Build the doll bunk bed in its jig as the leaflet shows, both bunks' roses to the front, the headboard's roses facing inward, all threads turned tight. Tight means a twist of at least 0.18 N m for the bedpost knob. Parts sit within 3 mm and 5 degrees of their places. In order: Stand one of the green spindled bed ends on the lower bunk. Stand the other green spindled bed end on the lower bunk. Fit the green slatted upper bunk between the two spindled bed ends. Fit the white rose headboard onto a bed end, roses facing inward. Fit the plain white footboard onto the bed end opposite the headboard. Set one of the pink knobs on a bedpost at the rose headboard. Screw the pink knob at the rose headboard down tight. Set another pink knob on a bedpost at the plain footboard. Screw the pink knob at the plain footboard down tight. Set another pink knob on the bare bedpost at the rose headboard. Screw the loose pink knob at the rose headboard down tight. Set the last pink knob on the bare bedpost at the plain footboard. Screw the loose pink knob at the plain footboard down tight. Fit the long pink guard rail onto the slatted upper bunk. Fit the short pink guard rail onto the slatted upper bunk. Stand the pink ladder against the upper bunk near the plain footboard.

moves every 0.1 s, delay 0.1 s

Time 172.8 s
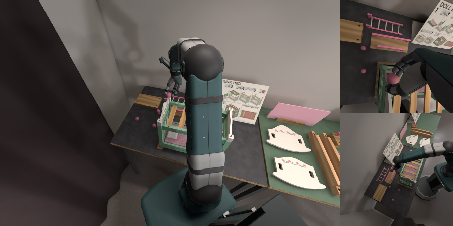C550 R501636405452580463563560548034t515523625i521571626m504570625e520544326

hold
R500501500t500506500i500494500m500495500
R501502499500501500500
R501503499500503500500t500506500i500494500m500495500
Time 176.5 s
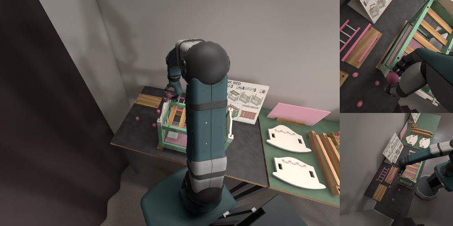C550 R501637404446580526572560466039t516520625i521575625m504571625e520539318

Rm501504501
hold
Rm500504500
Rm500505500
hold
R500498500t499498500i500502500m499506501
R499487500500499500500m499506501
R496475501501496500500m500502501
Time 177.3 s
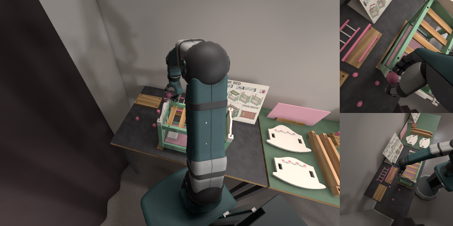C550 R501637404446580526572560466040t515520625i521574625m504576625e520539318

R489472502503490500500m500498500
R480477503505483500500m500497500
R471486506506476500500
R465495507507471500500
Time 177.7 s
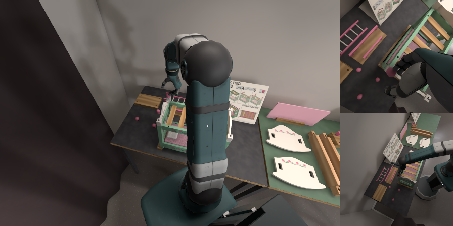C550 R497627404442579521576562478044t515518625i521576625m504577626e519537314

R463503506508468500500
R464510505509467499500
R465518505509467499500
R465525505510468498500
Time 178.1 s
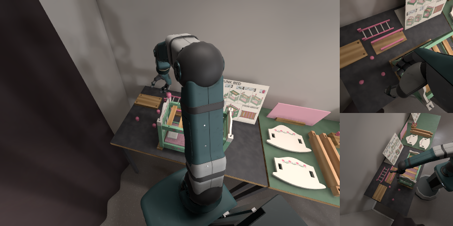C550 R482627406437578502577561520043t515518625i521575625m504576626e516538316

R467531505510468497500
R469536504510468497500
R470539505511468496500
R470541505512468496500
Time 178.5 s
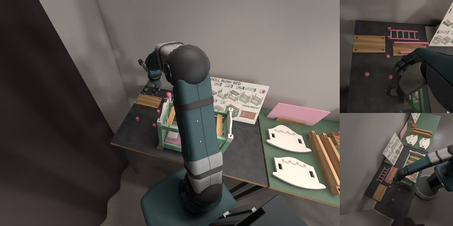C550 R469639408444581484560553560043t515518625i521575625m504576626e510542322

R471542505512469495500
R473542506512469495500
R474544507513469494500
R474546507514469493500
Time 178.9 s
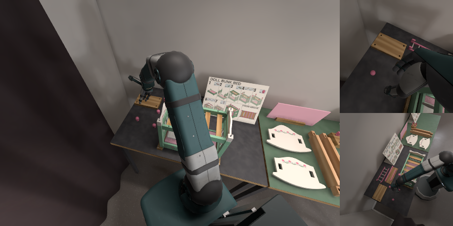C550 R459654409458587476533539586043t515518625i521575625m504576626e503550330

R474547508514470493500
R474547509514471493500
R475549510515471492500
R476551511516471491500
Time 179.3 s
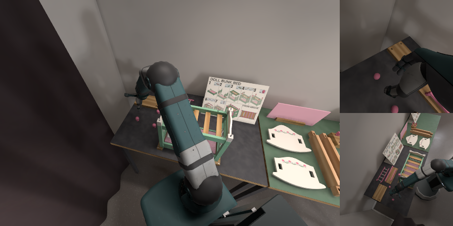C550 R448676414480596480489518598043t515518625i521575625m504576626e495562338

R478551511515474492500
R482549510513479493500
R488540506509486495500
R494530503505493498500
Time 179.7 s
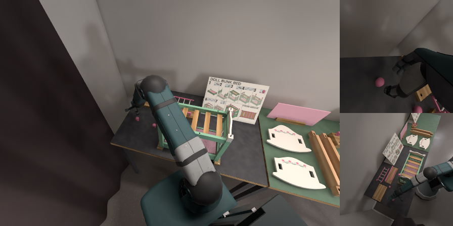C550 R439697419498600495455503589043t515518625i521575625m504576626e487579345

R498516501
R500506500501499500500
hold
hold
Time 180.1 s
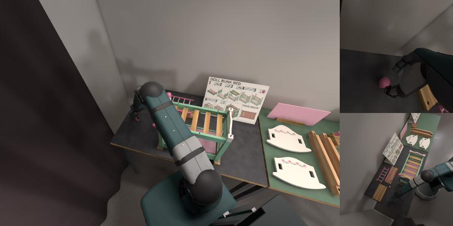C550 R438705420500600500449500586043t515518625i521575625m504576626e485586347

R499512500
R499523501
R499525501
R500518500
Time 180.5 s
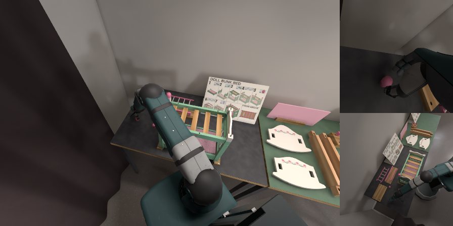C550 R437709420500600500449500586043t515518625i521575625m504576626e485590348

R500510499
hold
hold
hold
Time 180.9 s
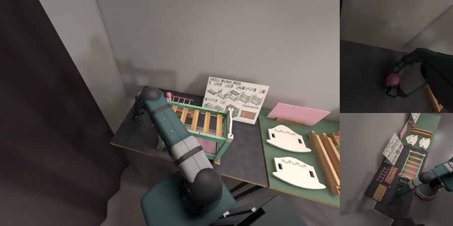C550 R437714420500600500449500586043t515518625i521575625m504576626e484594349

Rt500506500i500495500m500495500
hold
Rt500506500i500495500m500494500
Rt500506500i500495500m500494500
Rt500506500i500495500m500494500
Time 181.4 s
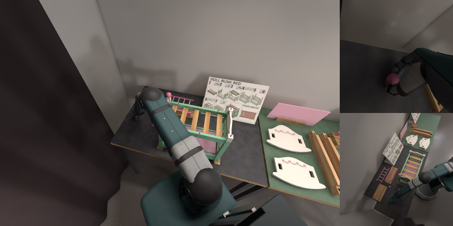C550 R437714420500600500449500586032t515523625i521570625m504570626e484594349

Rt500506500i500495500m500494500
Rt500506500i500495500m500494500
Rt500503499i500498499m500499499
Rt501508497i500496498m500498498
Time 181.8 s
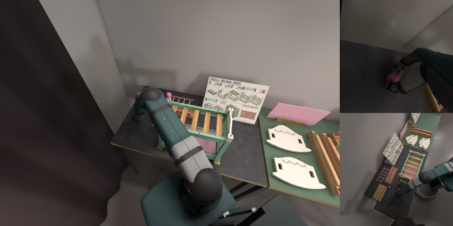C550 R437714420500600500449500586023t515528625i521566626m504564626e484594349

Rt501512496i500494498m500497498
Rt501513496i500492498
Rm501496499
Ri499492498
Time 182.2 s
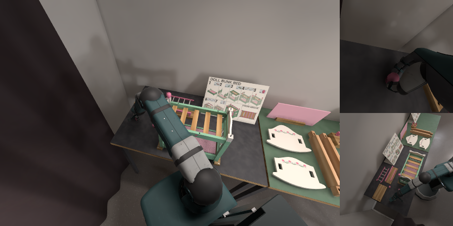C550 R437714420500600500449500586021t515530624i522566625m504564625e484594349

hold
hold
R500492500
R500486500
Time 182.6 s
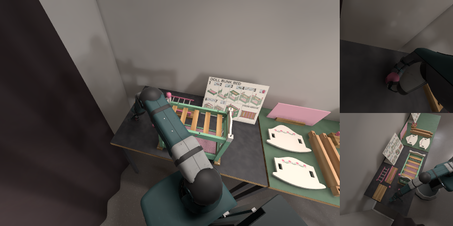C550 R437714420500600500449500586021t515530624i521566625m504565625e484594349

R501488500
hold
hold
hold
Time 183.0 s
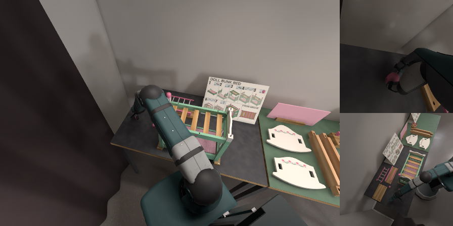C550 R438710420500600500449500586021t515530624i521566625m504565625e485590348

R504485499500502501500
R509469497499503501500
R518455495499505502500
R525449493498507502500
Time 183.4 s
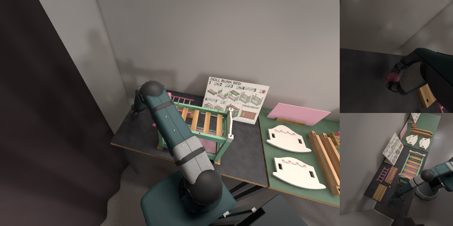C550 R440702419499600499451500587021t515530624i521566625m504565625e486585347

R531445492498509503500
R533445491497510503500
R535445490497510503500
R535445490497511503500
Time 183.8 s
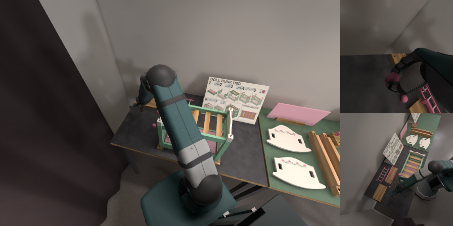C550 R452680415494600498463500593021t515530624i521566625m504565625e495564340

R536445491497512504500
R537445491496513504500
R537445491496513504500
R538445491497514504500
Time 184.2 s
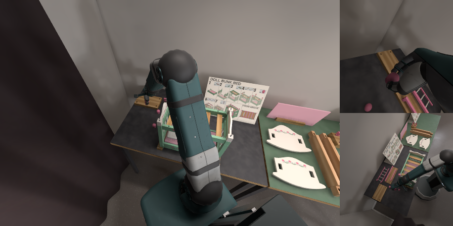C550 R467657411487599496480502598021t515530624i521566625m504565625e506547327

R539446491497515505500
R540448491497515505500
R543450491497515504500
R547454490498515504500t500510498m500495498
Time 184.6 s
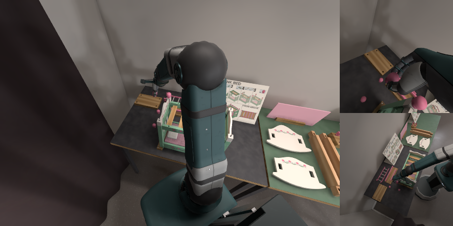C550 R482635407479598496501504600021t515530624i521566625m504565625e516536311

R552464489499513502500
R556476487499510499500
R561487486499508496500
R564493486500507495500
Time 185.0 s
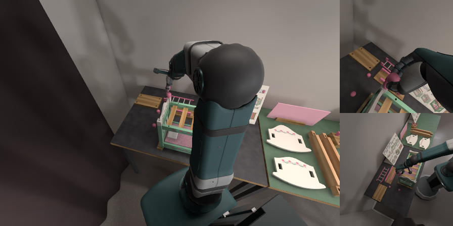C550 R503621402477597499518505598021t515529625i521565625m504564625e523531296

R566498484500507494500t501512497
R567500484500507494500
R567502484499507493500
R567503484499507493500
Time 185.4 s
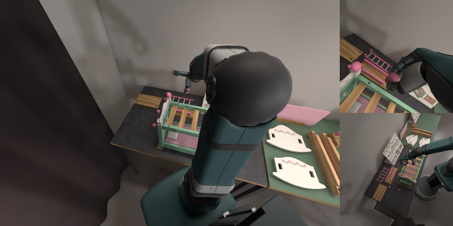C550 R528620395484599502528503596021t515529625i521565625m504564625e527529288

R568503484499508494500
R568503483499509494500
R569504483499510494500
R568504483498510495500
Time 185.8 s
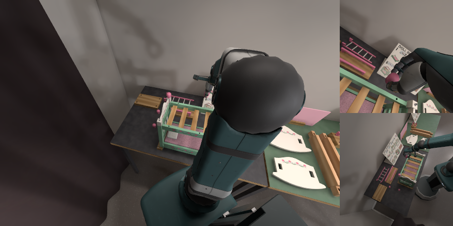C550 R554622388492600502539502592021t515529625i521565625m504564625e528529284

R568506483498509495500
R566509484498509495500
R556513485498507496500
R544516488499506497500
